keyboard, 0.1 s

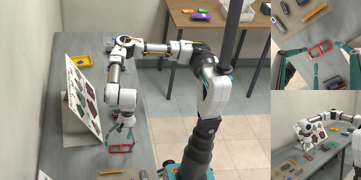R 38 1222 1058, 0 100 0, -60 0 80, 101, tips 0 -43 200, 74 42 199, -37 22 199. Camera 1266, 5 64 77, 100 -7 0

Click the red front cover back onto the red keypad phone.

> f6 x1
